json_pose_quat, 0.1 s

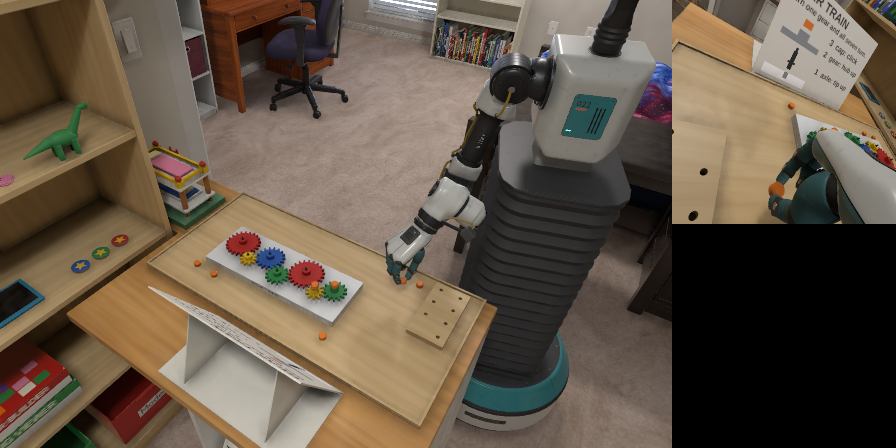R 398 -346 75, 0 0 -100, 71 -70 0, 4, tips 15 33 124, 16 60 125, 7 44 71, -9 40 63, -21 39 57. Base. Camera 1167 -302 886, -73 -20 -65, -27 96 1
{"arm": {"position": [0.398, -0.346, 0.075], "rotation": [0.000, 0.922, 0.387, 0.002], "gripper": 0.004, "thumb": [0.015, 0.033, 0.124], "index": [0.016, 0.060, 0.125], "middle": [0.007, 0.044, 0.071], "ring": [-0.009, 0.040, 0.063], "little": [-0.021, 0.039, 0.057]}, "base": [0.000, 0.000, 0.000]}

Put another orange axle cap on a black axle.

{"arm": {"position": [0.403, -0.393, 0.098], "rotation": [0.000, 0.944, 0.330, 0.002], "gripper": 0.000, "thumb": [0.016, 0.045, 0.120], "index": [0.017, 0.049, 0.122], "middle": [0.007, 0.044, 0.069], "ring": [-0.009, 0.040, 0.060], "little": [-0.020, 0.039, 0.054]}}
